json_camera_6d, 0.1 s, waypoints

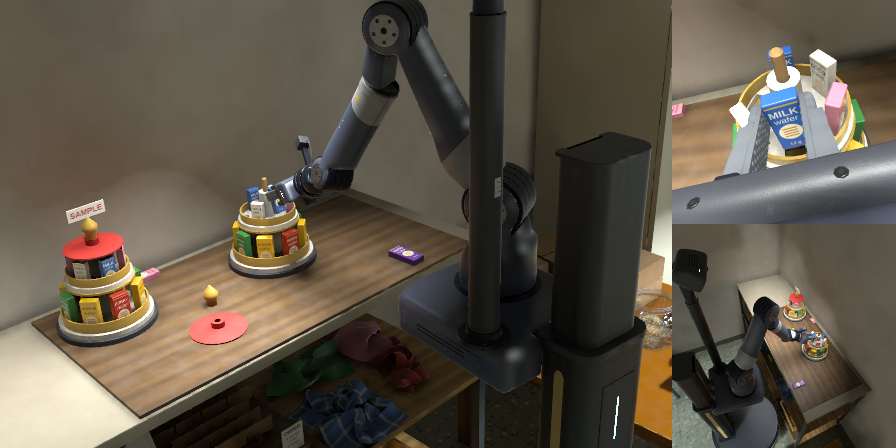R -131 -70 1838, -55 14 82, 73 -40 56, 27. Base. Camera 890, -6 -91 -42
{"arm": {"position": [-0.131, -0.070, 1.838], "rotation": [-0.404, -0.907, -0.118, 0.730, -0.397, 0.556], "gripper": 0.027}, "base": [0.000, 0.000, 0.000]}

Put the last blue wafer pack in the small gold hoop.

{"arm": {"position": [-0.129, -0.062, 1.841], "rotation": [-0.394, -0.912, -0.115, 0.737, -0.388, 0.553], "gripper": 0.023}, "base": [0.000, 0.001, 0.000]}
